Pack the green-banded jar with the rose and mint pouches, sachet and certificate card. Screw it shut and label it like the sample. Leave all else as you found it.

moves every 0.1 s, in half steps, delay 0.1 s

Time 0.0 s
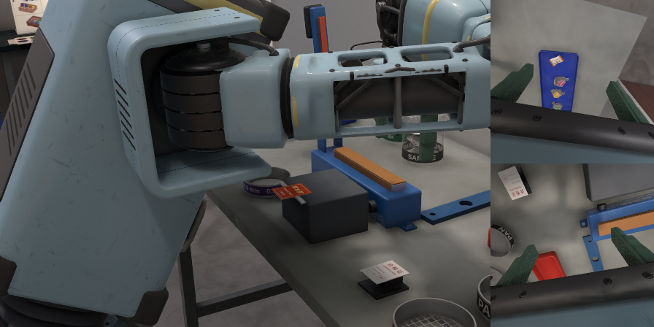C522 R556593487501600501465500594110e570548411 L478568627500600501465499594110e403517606

hold
L506502499499506498500
L514508497499516494500
L529516494501532488500
L542526489501550481500
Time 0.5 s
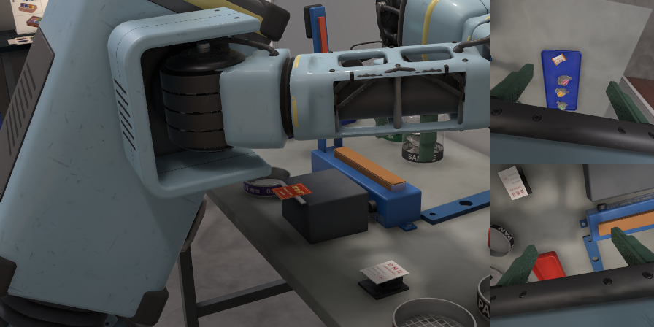C522 R556593487501600501465500594110e570548411 L480569627504600500473501596110e404518606

L554532487505562475500
L561534486508568473500
L562534485511570474500
L562534485515570472500
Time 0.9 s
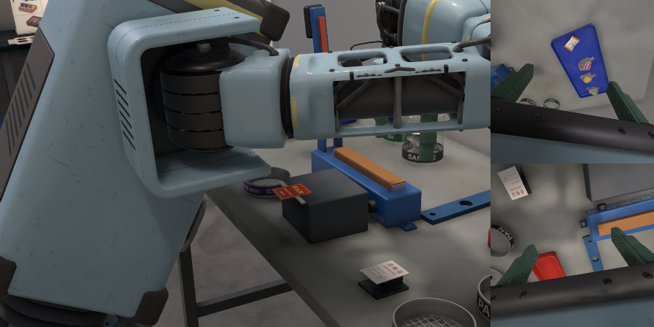C522 R556593487501600501465500594110e570548411 L492576624521598499519497598110e404527610

L562534485518568470500
L561534484521566471500
L562534485525566471500
L562532485527564470500
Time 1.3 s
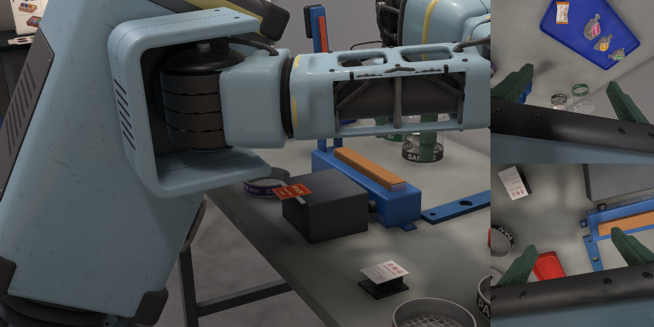C522 R556592487501600501465500594110e570548411 L505583621540592497561476575110e406534614

L561532486532562470500
L561532486533562469500
L560532485538560469500
L560532485541556470500
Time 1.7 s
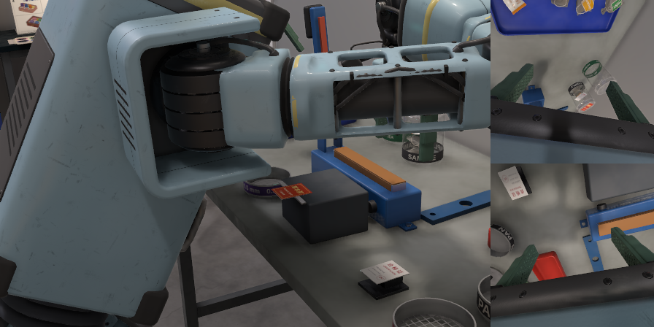C522 R556593487501600501465500594110e570548411 L518590618558582495578447532110e410539616

L560532485542554469500
L561530486547552469500
L559530487549550468500
L559530487551548469500
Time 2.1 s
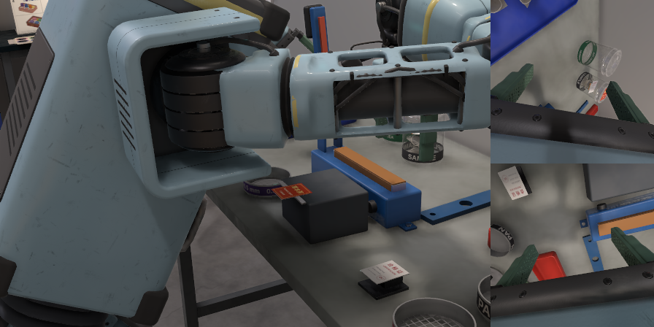C522 R556593487501600501465500594110e570548411 L532597615573568494566428480110e415546619

L559532487553544468500
L560530485555540467500
L558530485558538468500
L559528487559534467500
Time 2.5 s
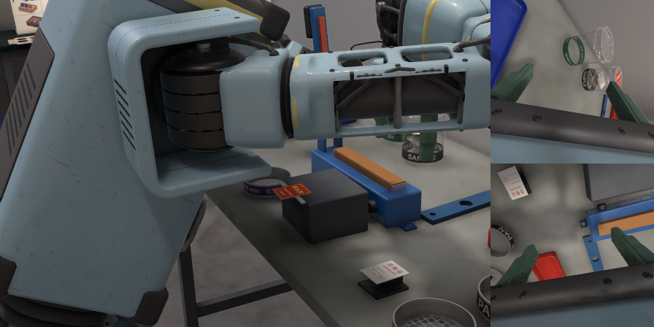C522 R556593487501600501465500594110e570548411 L544603612585552493535433434110e422556621

L559530487560532468500
L558530485562528467500
L556528486562524467500
L553528488560520468500
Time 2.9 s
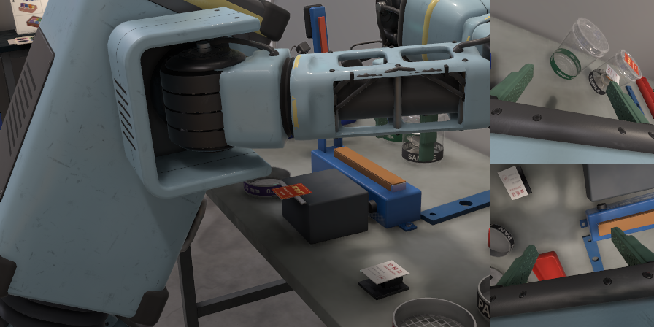C522 R556593487501600501465500594110e570548411 L557610608594534492504466406110e430570621

L544520493550514474500
L529514494534508482500
L514504497519504490500
L504502500
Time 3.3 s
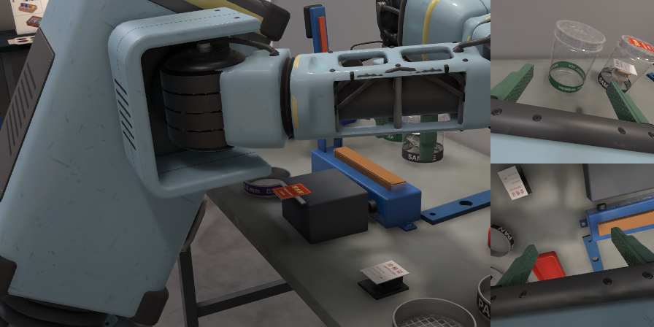C522 R556593487501600501465500594110e570548411 L565614607597521492492498400110e436586616

hold
hold
L502502499
L511506499
L522512500
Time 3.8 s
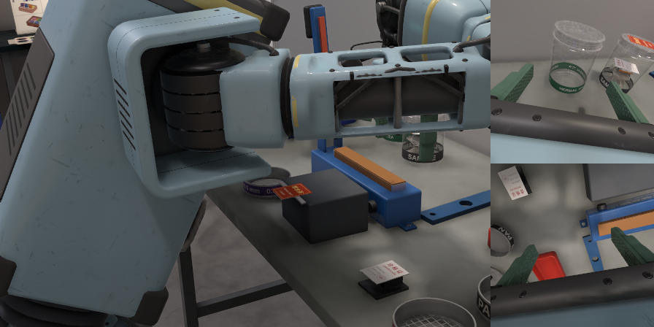C522 R556593487501600501465500594110e570548411 L565614607597521492492500400110e436587615

L539518497
L554522496
L558520494
L556514495
